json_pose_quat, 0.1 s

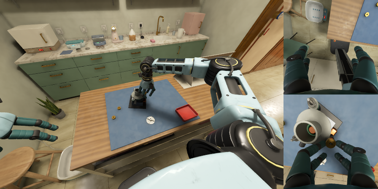R 502 -279 114, 0 -1 -100, 8 -100 1, 21, tips 18 -18 131, 19 19 131, -19 18 131, -19 -18 131. L 352 213 296, 0 0 -100, 0 -100 0, 112, tips 19 66 131, 19 -66 131, -19 -66 131, -19 66 131. Base. Head -28 47. Camera 124 -38 585, 60 -33 -73, -47 -88 0
{"right": {"position": [0.502, -0.279, 0.114], "rotation": [0.003, 0.999, 0.039, 0.001], "gripper": 0.021, "thumb": [0.018, -0.018, 0.131], "index": [0.019, 0.019, 0.131], "middle": [-0.019, 0.018, 0.131], "ring": [-0.019, -0.018, 0.131]}, "left": {"position": [0.352, 0.213, 0.296], "rotation": [0.000, 1.000, 0.000, -0.001], "gripper": 0.112, "thumb": [0.019, 0.066, 0.131], "index": [0.019, -0.066, 0.131], "middle": [-0.019, -0.066, 0.131], "ring": [-0.019, 0.066, 0.131]}, "base": [0.000, 0.000, 0.000], "head": [-0.494, 0.812]}

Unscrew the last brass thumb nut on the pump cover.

{"right": {"position": [0.502, -0.280, 0.115], "rotation": [0.003, 0.999, 0.054, 0.001], "gripper": 0.005, "thumb": [0.019, -0.016, 0.131], "index": [0.019, 0.016, 0.131], "middle": [-0.019, 0.015, 0.131], "ring": [-0.019, -0.015, 0.131]}, "head": [-0.491, 0.812]}
